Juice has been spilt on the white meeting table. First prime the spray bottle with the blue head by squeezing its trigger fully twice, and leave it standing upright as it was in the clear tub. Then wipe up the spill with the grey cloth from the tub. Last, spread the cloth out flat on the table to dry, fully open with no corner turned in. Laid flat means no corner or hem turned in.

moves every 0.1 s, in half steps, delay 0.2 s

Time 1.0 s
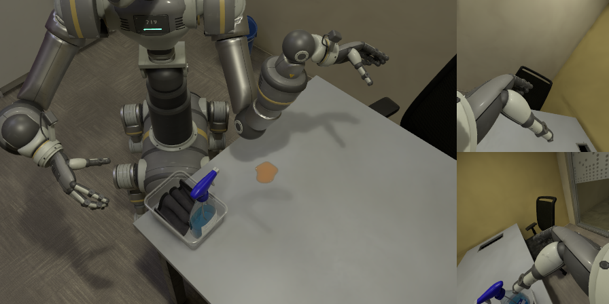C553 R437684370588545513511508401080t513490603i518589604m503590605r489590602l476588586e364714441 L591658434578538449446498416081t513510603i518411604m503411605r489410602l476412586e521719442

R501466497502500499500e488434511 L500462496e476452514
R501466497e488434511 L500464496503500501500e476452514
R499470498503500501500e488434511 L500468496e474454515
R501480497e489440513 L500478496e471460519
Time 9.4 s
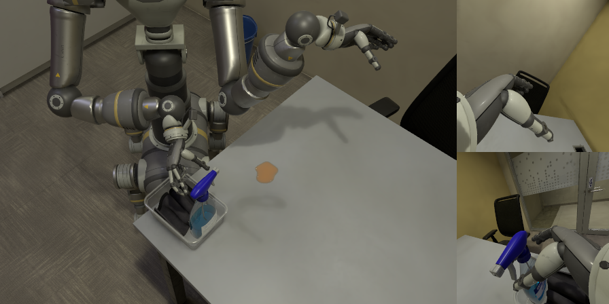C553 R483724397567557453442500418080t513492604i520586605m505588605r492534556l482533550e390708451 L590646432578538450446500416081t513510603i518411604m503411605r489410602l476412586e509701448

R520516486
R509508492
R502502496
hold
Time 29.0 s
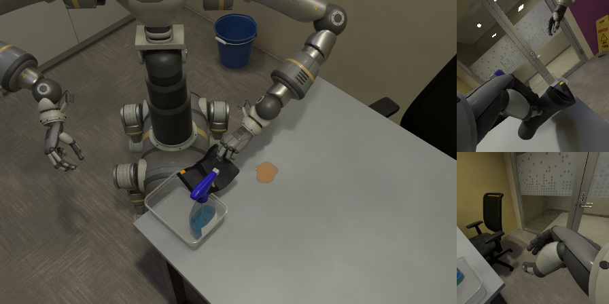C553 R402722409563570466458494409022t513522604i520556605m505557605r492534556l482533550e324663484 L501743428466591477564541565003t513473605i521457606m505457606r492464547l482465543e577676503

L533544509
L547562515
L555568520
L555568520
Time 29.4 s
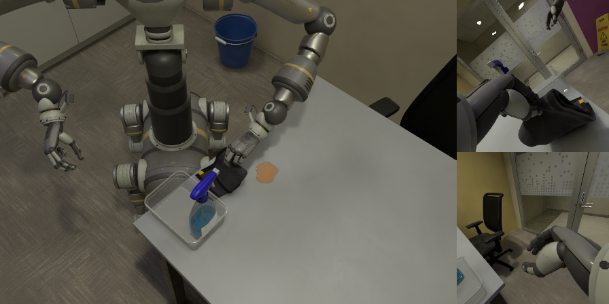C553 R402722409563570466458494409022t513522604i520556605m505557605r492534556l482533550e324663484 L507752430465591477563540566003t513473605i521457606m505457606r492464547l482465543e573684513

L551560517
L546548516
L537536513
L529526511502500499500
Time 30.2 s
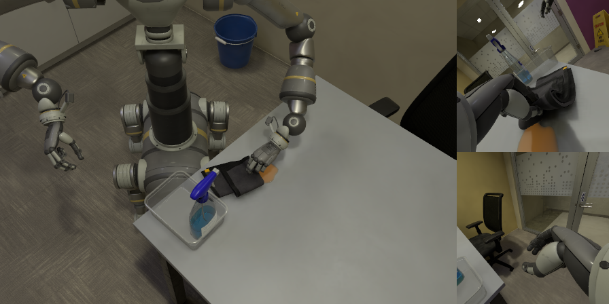C553 R402722409563570466458494409022t513522604i520556605m505557605r492534556l482533550e324663484 L524770436465591478563540566003t513473605i521457606m505457606r492464547l482465543e561698524

Lt505459477
L514502504
L531504510
L552506519
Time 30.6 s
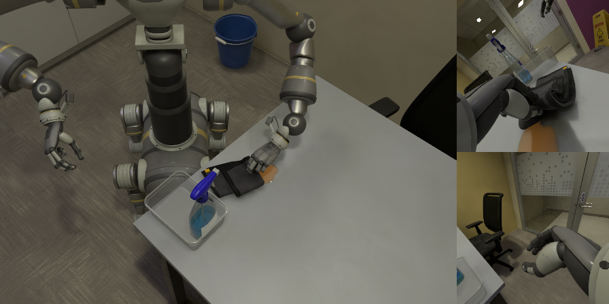C553 R402722409563570466458494409022t513522604i520556605m505557605r492534556l482533550e324663484 L525770436465591478563540566003t513473605i521457606m505457606r492464547l482465543e561698524

L568506523
L578508527
L581508525r499499500
L564508500
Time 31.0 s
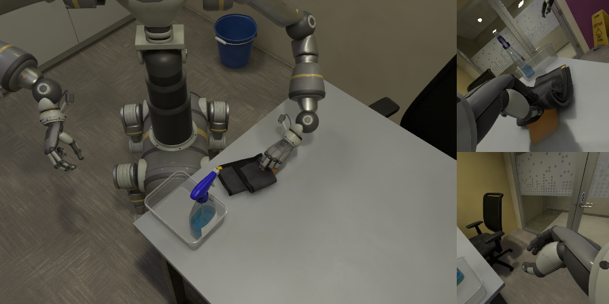C553 R402722409563570466458494409022t513522604i520556605m505557605r492534556l482533550e324663484 L537772441465591478563540566003t513473605i521457606m505457606r492464547l482465543e562697526

L536506466
L494506448
L451506454
L428506486
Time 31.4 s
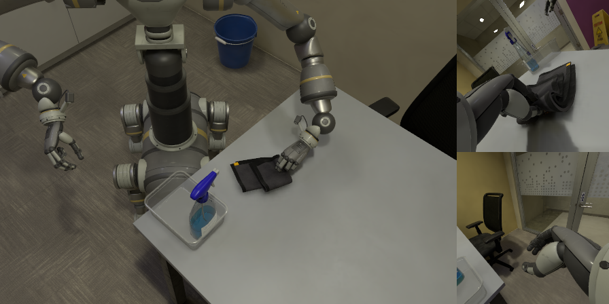C553 R402722409563570466458494409022t513522604i520556605m505557605r492534556l482533550e324663484 L548772438465591478563540566003t513473605i521457606m505457606r491464547l482465543e562698523

L423506523
L448506555
L481506575
L521508569
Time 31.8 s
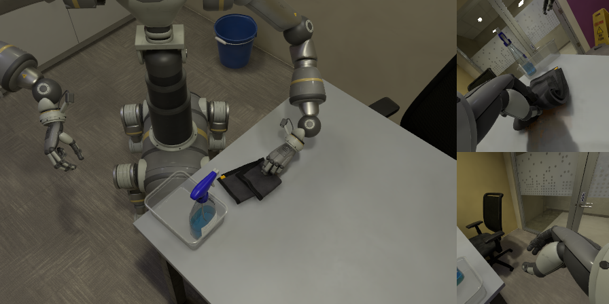C553 R402722409563570466458494409022t513522604i520556605m505557605r492534556l482533550e324663484 L535773438466591477563540566003t513473605i521457606m505457606r491464547l482465543e560700524

L554508547
L567508508
L563508469
L532508443
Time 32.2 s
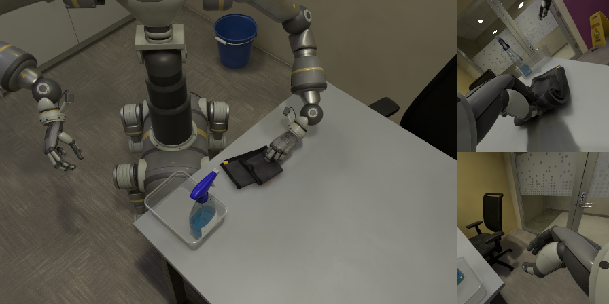C553 R402722409563570466458494409022t513522604i520556605m505557605r492534556l482533550e324663484 L542773450465591477563541566003t513472605i521457606m506456606r491464547l482465543e559697533

L488506431
L453506458
L433508499
L456506536
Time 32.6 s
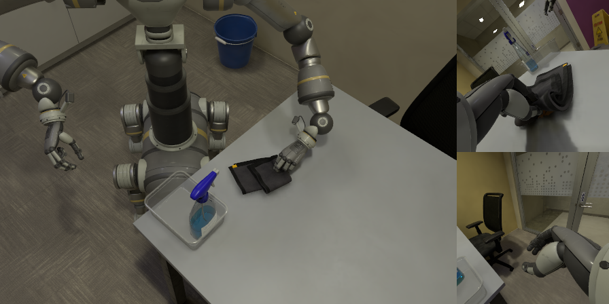C553 R402722409563570466458494409022t513522604i520556605m505557605r492534556l482533550e324663484 L547773440465591478563540566003t513472605i521457606m506457605r491464547l482465543e560700524

L501506555
L543508543
L566508520
L565508502
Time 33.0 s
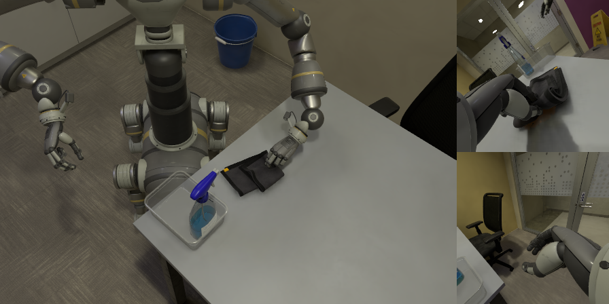C553 R402722409563570466458494409022t513522604i520556605m505557605r492534556l482533550e324663484 L541773446465591477563540566003t513472605i521457606m506456606r491464547l482465543e558699530

L551508496
L530508497
hold
hold
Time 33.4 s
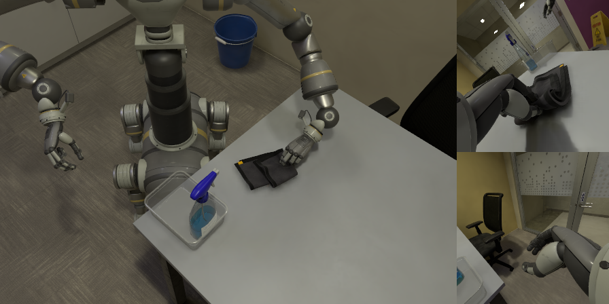C553 R402722409563570466458494409022t513522604i520556605m505557605r492534556l482533550e324663484 L553773446465591477563541566003t513472605i521457606m506456606r491464547l482465543e560699528

hold
Le493508499
Le479522503
Le469530502
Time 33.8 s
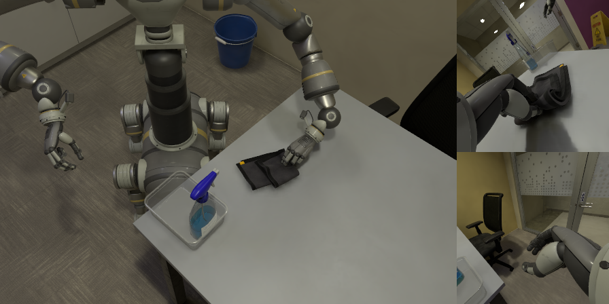C553 R402722409563570466458494409022t513522604i520556605m505557605r492534556l482533550e324663484 L554773446465591477563541566003t513472605i521457606m506456606r491464547l482465543e560699527

Le466532501
L498496497e471524505
L494478494e486508512
L492452491
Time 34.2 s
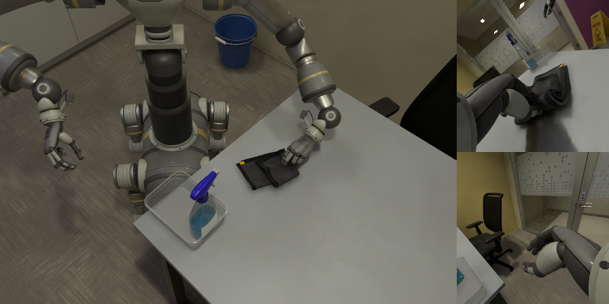C553 R402722409563570466458494409022t513522604i520556605m505557605r492534556l482533550e324663484 L554773446465591477563541566003t513472605i521457606m506456606r491464547l482465543e554704528

L488428486
L485412486
L482404485
L481400483500496500500
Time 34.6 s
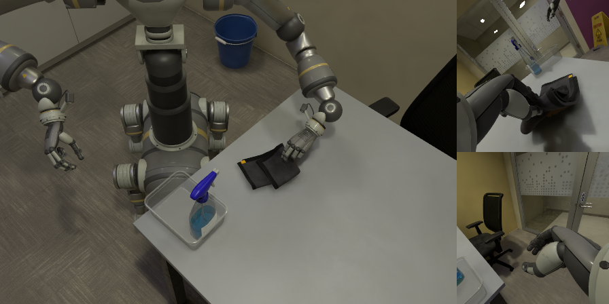C553 R402722409563570466458494409022t513522604i520556605m505557605r492534556l482533550e324663484 L552763445466591478563540566003t513472605i521457606m506456606r491464547l482465543e554703532

L479400480501490502500e524460523
L474414478499480503500e518466524
L472432475501472502500e509474525
R511502503500502500500 L473450476502466503500e504478523
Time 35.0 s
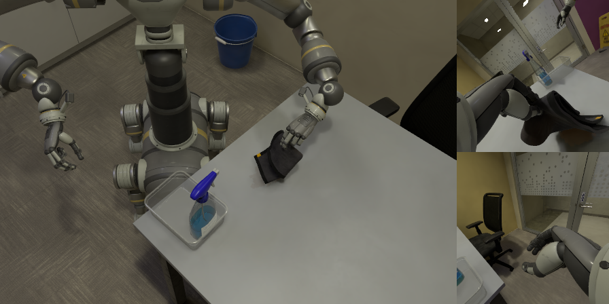C553 R402722409563570466458494409022t513522604i520556605m505557605r492534556l482533550e324663484 L548739440467591476560540570003t513472605i521457606m506456606r491464547l482465543e560694538

R530504508499504498500 L476460477502464503500e506478519
R553510516497506495500 L477470479501464502500
R574514520496508493500 L477474479501464502500
R589514523495510491500e546584467 L475476480502464503500
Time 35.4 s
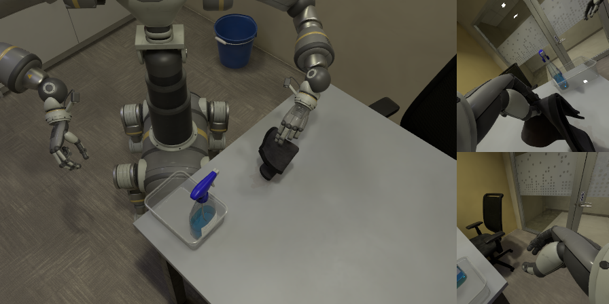C553 R407723410563569465456494410022t513522604i520556605m505557605r492534556l482533550e325665482 L542728435473591470539539583003t512472605i521457606m506456606r491464547l482465543e562688543

R596518528497512490500e559594466 L475478480502464503500
R601516528494512490500e572602473 L477478479502464503500
R601518528494512490500e581604481 L479478480502462503500
R601518528496512489500e590598488 L479478480501462502500
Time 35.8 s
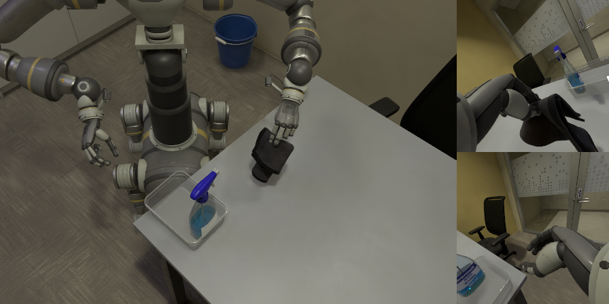C553 R427726416564564457449494414022t513522604i520556605m505557605r492534556l482533550e334683476 L537723430480591464515539591003t510472605i521458606m506456606r491464547l482465543e560689544

R601518528495512491500e597590496 L477478479503464501500
R602518530495510491500e602580502 L477478479503464501500
R602518530494510490500e605572507 L478476478503464501500
R599518529494512490500e608562512 L478476478503464501500
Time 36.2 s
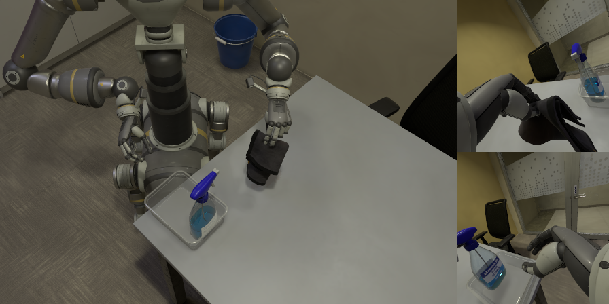C553 R449730421565557449441495419022t513522604i520556605m505557605r492534556l482533550e354705473 L532718425489591461489538592003t509472605i520458605m506455606r491464547l482465543e543708540

R601518528496512489500e610552516 L477478479501464502500
R601516528496512489500e612542519 L477478479501464502500
R600518531495512491500e611534522 L477478479503464501500e441530432
R595516526495510491500e604524521 L479478480503466501500e467518434
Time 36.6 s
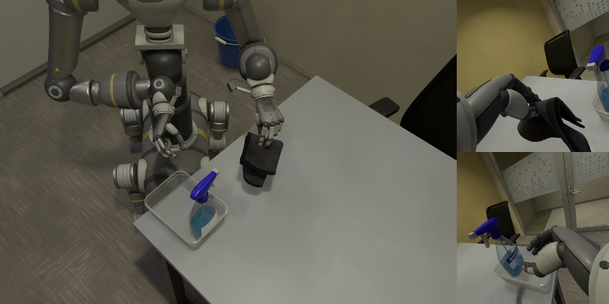C553 R471734427564549441434497425022t513522604i520556605m505557605r492534556l482533550e378719476 L527713421498592460463536586002t508472605i520459605m506455606r491464547l482465543e526721528

R587514524497508490500e594514520 L483480482503468501500e484508440
R569512521498508492500e576506517 L485484486501476502500t510460478m497521487e495504450
R547510515497506495500 L487490489501484502500e501500465
R527506508 L494494494502490499500e502500478
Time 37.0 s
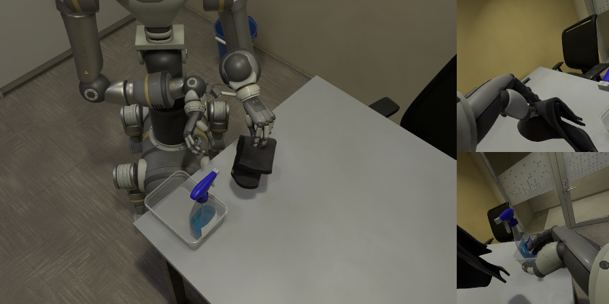C553 R491737433563543435428499431022t513522604i520556605m505557605r492534556l482533550e401724480 L523708416507592462442534574002t507472605i520459605m506455606r491464547l482465543e517725513

Le501500490
hold
hold
hold
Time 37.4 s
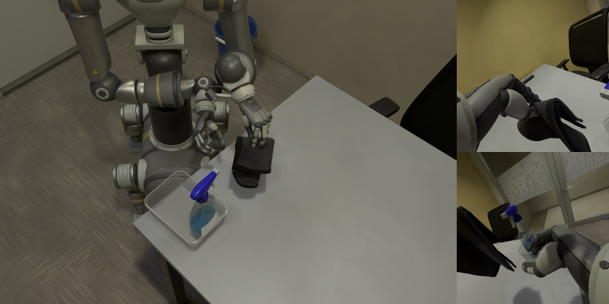C553 R496738434562541433427499432022t513522604i520556605m505557605r492534556l482533550e409724482 L522707415509593464438534571002t507471605i520460605m506455606r491464547l482465543e517725508

hold
hold
hold
R499502498
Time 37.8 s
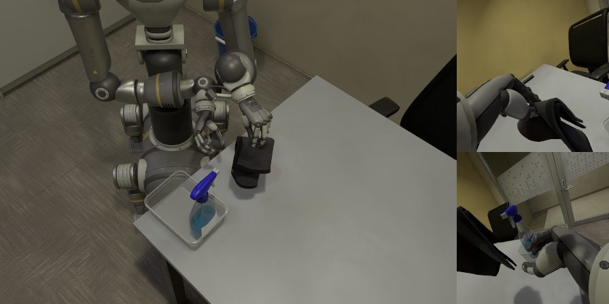C553 R496738434562541433427500432022t513522604i520556605m505557605r492534556l482533550e409724482 L522707415509593463438534571002t507472605i520460605m506455606r491464547l482465543e517725508

hold
R500500500
hold
hold
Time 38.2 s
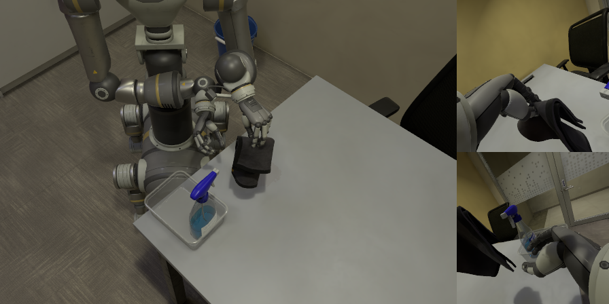C553 R496738434562541433427500432022t513522604i520556605m505557605r492534556l482533550e409724482 L522707415509593464438534571002t507471605i520460605m506455606r491464547l482465543e517725508

hold
hold
hold
hold
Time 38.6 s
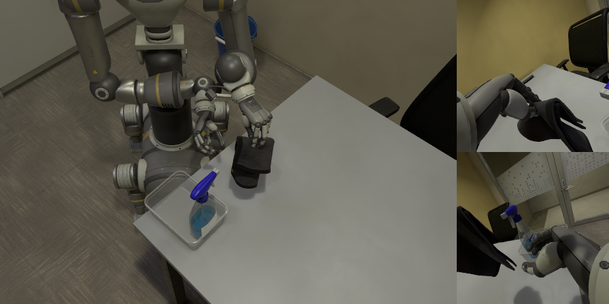C553 R496738434562541433427500432022t513522604i520556605m505557605r492534556l482533550e409724482 L522707415509593464438534571002t507472605i520460605m506455606r491464547l482465543e517725508

hold
R504512486497502495500
R507526471493502492500
R510534460491502492500
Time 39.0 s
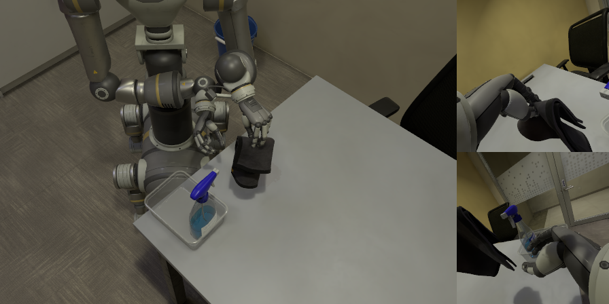C553 R496738434562540433427500432022t513522604i520556605m505557605r492534556l482533550e409724482 L522707415509593464438534571002t507471605i520460605m506455606r491464547l482465543e517725508

R510536457488502491500
R518528462492502493500
R523518468495500496500
R526508476499500498500 L500500500
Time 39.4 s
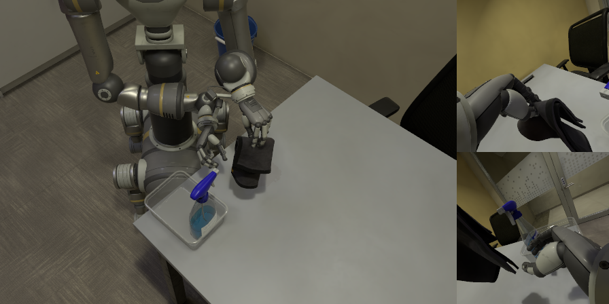C553 R499745425563531429425499433022t513522604i520556605m505557605r492534556l482533550e412724480 L522707415509593464438534571002t507472605i520460605m506455606r491464547l482465543e517725508

R526504485e529496502
R524502486e527496508
R520500482e524496505
R516500479e519494501
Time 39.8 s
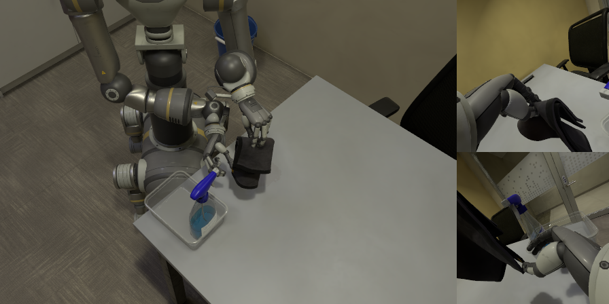C553 R504747420564529429425500434022t513522604i520556605m505557605r492534556l482533550e418722479 L522708415509593464438534571002t507472605i520460605m506455606r491464547l482465543e517725508

R511500480e515496498
R506498487
hold
hold
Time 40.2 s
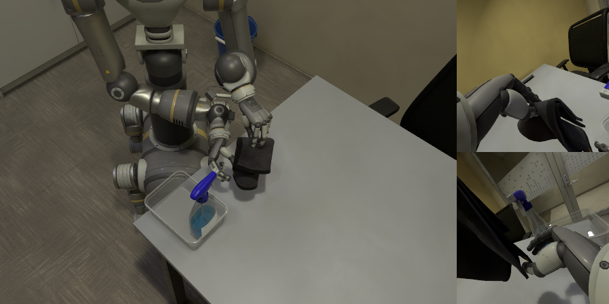C553 R507747416563530429425500434022t513522604i520556605m505557605r492534556l482533550e423721479 L522708415509593464438534571002t507472605i520460605m506455606r491464547l482465543e517725508

Rt500502500i500498500m500499500
Rt500505500i500495500m500496500
Ri500495500
Rt500504500i500495500m500496500
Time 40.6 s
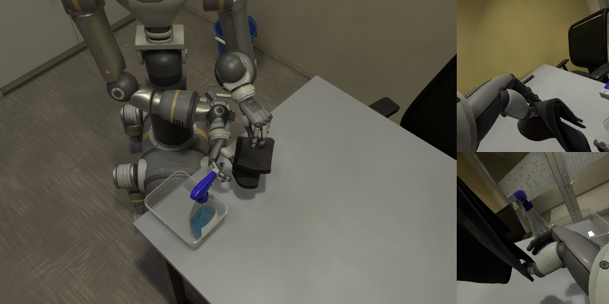C553 R508746416563530429425500434020t513523604i520555605m505556605r492534556l482533550e423721479 L522707415509593464438534571002t507472605i520460605m506455606r491464547l482465543e517725508

Rt500504500i500495500m500496500
Rt500504500i500495500m500496500
Rt500504500i500494500m500496500
Rt500504500i500494500m500496500
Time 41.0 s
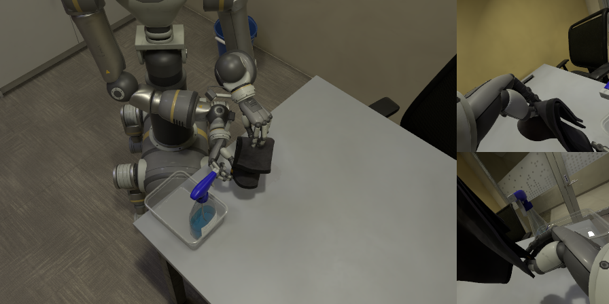C553 R508747416563530429425500434010t513528604i520550606m505552605r492534556l482533550e423721479 L522707415509593464438534571002t507472605i520460605m506455606r491464547l482465543e517725508

Rt500504500i500494499m500496500
Rt500504500i500493498m500496500
Rt500505500m500495500
Rt500507499m500495500
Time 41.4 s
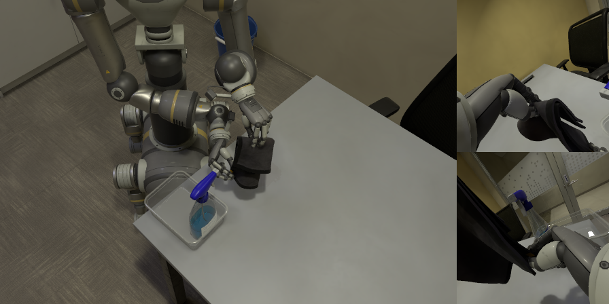C553 R508747416563530429425500434001t513531605i520544606m505546605r492534556l482533550e423721479 L522707415509593464438534571002t507472605i520460605m506455606r491464547l482465543e517725508

Rm500495500
Rt500503499m500494500
Rt501518494i496493498m499493496r500500499l500500499
Rt503532485i494487494m498487491r500500497l501500498
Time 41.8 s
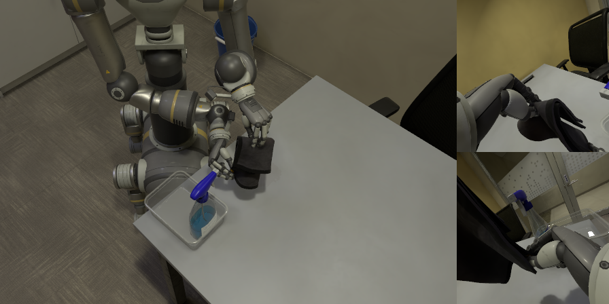C553 R508747416563530429425500434000t513531606i522542606m505543606r492534556l482533550e423721479 L522707415509593464438534571002t507472605i520460605m506455606r491464547l482465543e517725508

Rt506542476i493482491m498483487
Rl501500498
Rr500500498l500500498
Ri493482490m498482488r500500498
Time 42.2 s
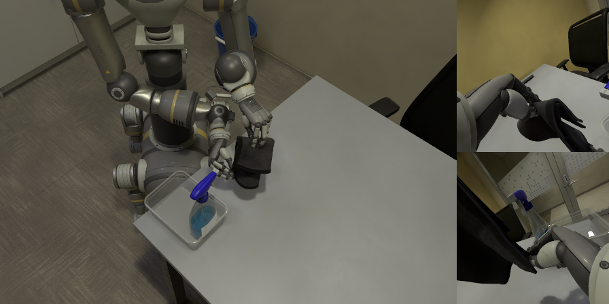C553 R508747416563530429425500434000t512533606i521540605m505542606r492534553l483533548e423721479 L522707415509593464438534571002t507472605i520460605m506455606r491464547l482465543e517725508

Rt506540477r500500498l500500498
Rr500500498
Rr500500498l501501498
Rr500500498
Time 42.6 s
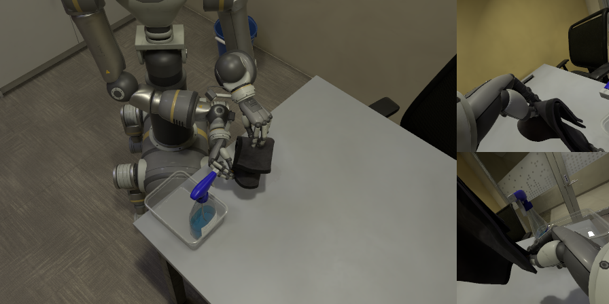C553 R508747416563530429425500434000t512534605i520542605m505542606r492533551l482533546e423721479 L522707415509593464438534571002t507472605i520460605m506455606r491464547l482465543e517725508

R501496502499498503500r500501498l500501498 L503500501500502500500
R502486503499496507500e492498491 L508502502500508500500
R501474506502494515500e486496480 L517502506498514501500
R503462510501490522500r499501499l500501499e482494469 L527504510498522501500
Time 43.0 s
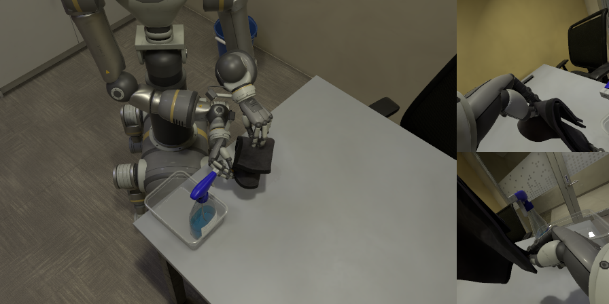C553 R508746416564530429426499433000t512534605i521542606m505542606r492534549l482534544e423721479 L522708415508593463439534572002t507472605i520460605m506455606r491464547l482465543e517725508

R505452513500486528500e480488456 L535504513500528500500
R503448514502484531500e482486455 L537504513500532500500
R504448511501484534500r500501499e487486466 L539504512498536501500
R503452510501484534500e493488472 L540506514498536501500
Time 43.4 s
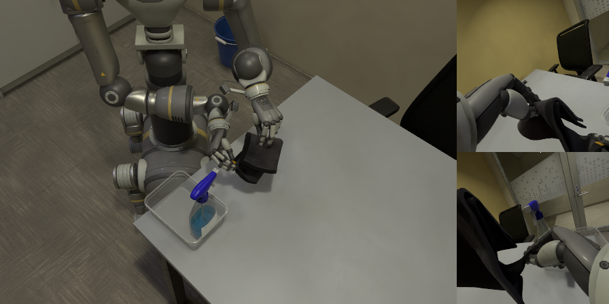C553 R508737419563542435433486427000t512534605i521542606m505542606r491535548l482535543e419720472 L528708417502592462453534581002t508472605i520459605m506455606r491464547l482465543e527722516

R505452509501484534500e498488471 L540506514498534501500
R504456507501484534500r500501500e500486472 L539504512498534501500
R504458502501484534500e502484471 L539504512500536500500
R504460502503484533500e506482469 L540506514499536498500
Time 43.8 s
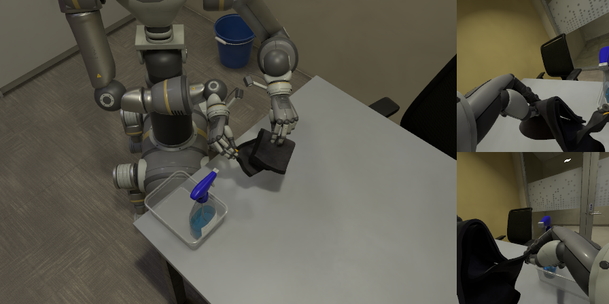C553 R509727421557559443448472419000t512534605i521542606m505542606r492536547l482535543e417717465 L537710420491592462476535591002t508472605i520459605m506455606r491464547l482465543e543713528

R504462502503484533500 L537506513498534501500
R504464500501484534500 L534504511498530501500
R504464500501484534500 L528502509498524501500t508462480i495516492m497519489
R503466498501484534500 L520502507500518500500t505478491i499501499m499505495r500500501l500500501
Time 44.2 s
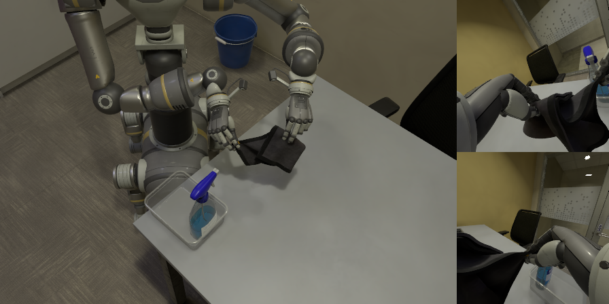C553 R509719422547573450467462413000t512534605i521542606m505542606r492536547l482535543e418713459 L545711423482592465501536593002t509472605i520459605m506455606r491464547l482465543e558698536

R502468499501484534500e514470467 L512502505500512500500t503504499i501484501m500486499r501502505l500501503
R503470498501484534500e514466464 L505500502t503517500i501478500m499478499l501502506
R505470497503484533500e515454453 Lt503521500i499480499m499479499l500501503
R503472498503484533500e516450452 Li499485498r500500502
